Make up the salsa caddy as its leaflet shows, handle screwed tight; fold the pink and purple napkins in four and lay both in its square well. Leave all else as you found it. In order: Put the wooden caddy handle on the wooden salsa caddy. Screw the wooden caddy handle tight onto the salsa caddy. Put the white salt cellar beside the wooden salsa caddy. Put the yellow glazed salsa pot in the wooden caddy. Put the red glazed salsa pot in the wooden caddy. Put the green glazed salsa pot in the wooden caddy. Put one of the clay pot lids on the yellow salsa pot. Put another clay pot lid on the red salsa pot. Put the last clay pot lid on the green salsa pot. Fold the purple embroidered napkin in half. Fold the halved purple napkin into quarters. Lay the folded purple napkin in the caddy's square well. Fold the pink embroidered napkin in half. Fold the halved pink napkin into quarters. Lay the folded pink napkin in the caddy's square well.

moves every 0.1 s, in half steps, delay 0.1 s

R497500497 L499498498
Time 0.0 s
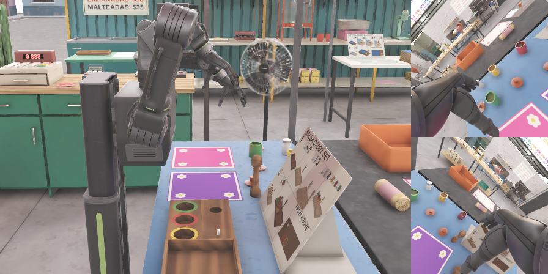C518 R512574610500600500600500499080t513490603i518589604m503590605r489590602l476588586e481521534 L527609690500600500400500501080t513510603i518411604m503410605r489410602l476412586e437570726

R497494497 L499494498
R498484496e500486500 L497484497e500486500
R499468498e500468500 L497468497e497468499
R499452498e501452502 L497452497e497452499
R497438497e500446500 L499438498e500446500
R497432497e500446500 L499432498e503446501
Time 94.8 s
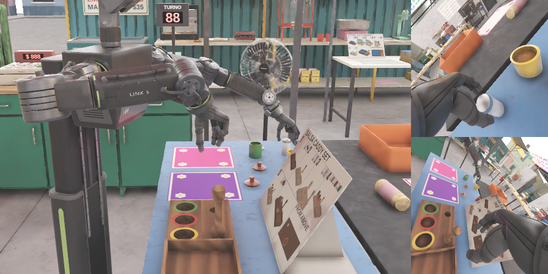C518 R501589505500600500562500578044t513511604i520567605m505568605r492534556l483533550e416552469 L588652706500600501401500516052t513493605i520428606m505428605r491466556l482467550e500577699

hold
Lt500499500i500502500m500503500
L497500499t500493500i500507500m500508500
Lt500490500i500511500m500512500
Lt500490500i500511500m500512500
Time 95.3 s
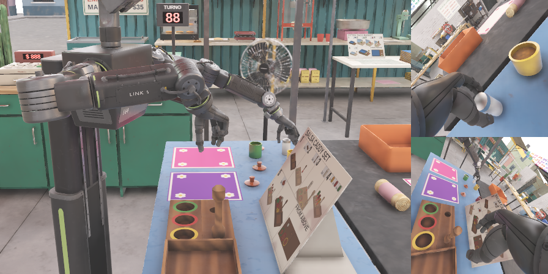C518 R501589505500600500562500578044t513511604i520567605m505568605r492534556l483533550e416552469 L588654707500600501401500516047t513491605i520431606m505431605r491466556l482467550e500578698

Lt500491500i500506500m500505500
Lt500500499
Lt500493498i500504499m500503499r500500499l501500499
Lt501486497i499508498m500507498r500500497l501500498
L497494499t501480495i499510497m500509496
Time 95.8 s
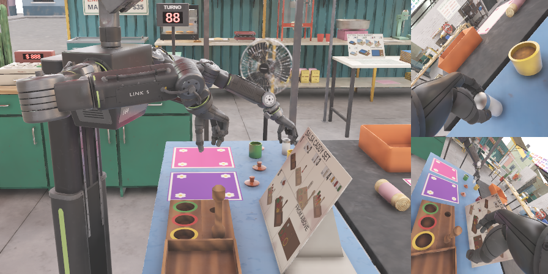C518 R501589505500600500562500578044t513511604i520567605m505568605r492534556l483533550e416552469 L588654707500600501401500516031t513484604i520440606m505440605r491466555l482467550e500578698

L497480499l501500498
L497462499t502480495i499511498m499510497r500500498l500500498
L496432495r500500498
L492410486500504500500r500500498l500500498
L476408460500512500500m500510497r500500498
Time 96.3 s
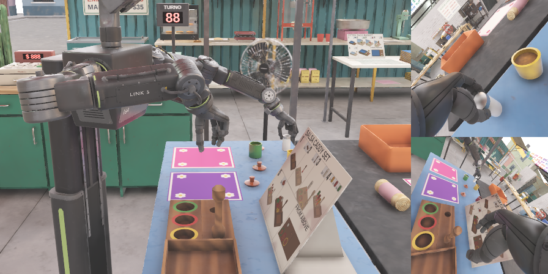C518 R501589505500600500562500578044t513511604i520567605m505568605r492534556l483533550e416552469 L588647706500600501401500516029t513483604i520441606m505441605r492466552l482467547e499575700

L462422432500522500500e461450541
L446450406500532500500r500500498l500499498
L438472387498538501500
L432488379499542503500
L430492375499542503500i498510497r500499498l500499499
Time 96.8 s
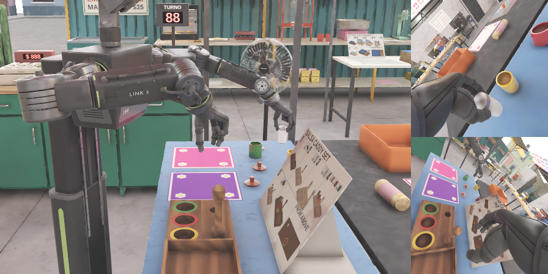C518 R501589505500600500562500578044t513511604i520567605m505568605r492534556l483533550e417552469 L580636691500600502406500533029t513483604i520441606m505442605r492466549l482466544e490566709

L430494375498542501500
L430494375498542501500
L430494375498542501500
L430494375499544503500
L430496375499544503500r500499500
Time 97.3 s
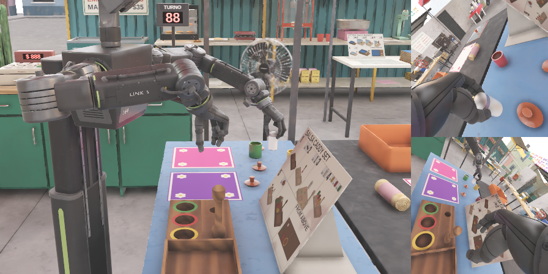C518 R501589505500600500562500578044t513511604i520567605m505568605r492534556l483533550e417552469 L566634665501600502419499559029t513483604i520441606m505442605r492465547l482465543e486565711

L430496375499544503500
L430496375499542503500e528504484
L430494375499542503500e534502479
L430494375499542503500
L430494375498542501500
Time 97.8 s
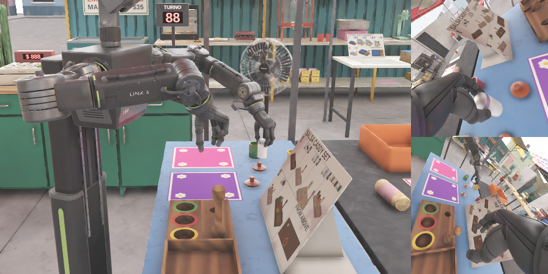C518 R501589505500600500562500578044t513511604i520567605m505568605r492534556l483533550e417552469 L552634640500600502441498581029t513483604i520441606m505442605r492464547l482465543e489565709

L431496377498542501500
L431496377498542501500
L429496378499542503500
L429494378499542503500e561514441
L432494379498542501500e564508433
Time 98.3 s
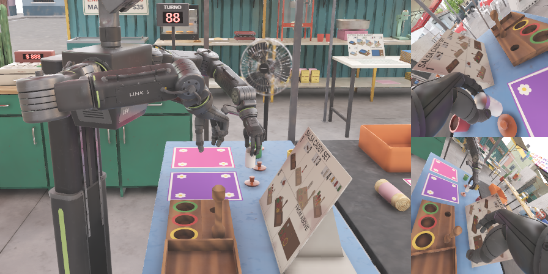C518 R501589505500600500562500578044t513511604i520567605m505568605r492534556l483533550e417552469 L538633615500600502467498594029t513483604i520441605m505442605r492464547l482465543e499568701

L432494379498542501500
L432494379498542501500
L430494380498542501500
L432494379498542501500
L432494379498542501500
